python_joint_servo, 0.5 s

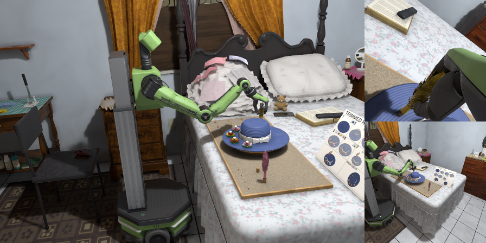R joints 52 2 78 -91 2, 705 -173 187, 4 0 -100, 100 -6 4, 13, tips 16 28 124, 15 66 125, 6 45 63, -10 42 56. Torso joints 534. Base. Camera 59 -1944 872, 9 93 -36, 99 -12 -7
arm.servo_j([0.910, 0.031, 1.364, -1.586, 0.041])
arm.gripper.move(0.013)
arm.move_thumb(0.016, 0.028, 0.124)
arm.move_index(0.015, 0.066, 0.125)
arm.move_middle(0.006, 0.045, 0.063)
arm.move_ring(-0.010, 0.042, 0.056)
torso.move(0.534)
base.move(0.000, 0.000, 0.000)

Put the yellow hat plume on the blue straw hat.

arm.servo_j([0.942, 0.021, 1.357, -1.611, 0.035])
arm.gripper.move(0.018)
arm.move_thumb(0.016, 0.024, 0.124)
arm.move_index(0.015, 0.070, 0.125)
arm.move_middle(0.006, 0.044, 0.072)
arm.move_ring(-0.010, 0.040, 0.064)
base.move(0.000, 0.000, -0.001)
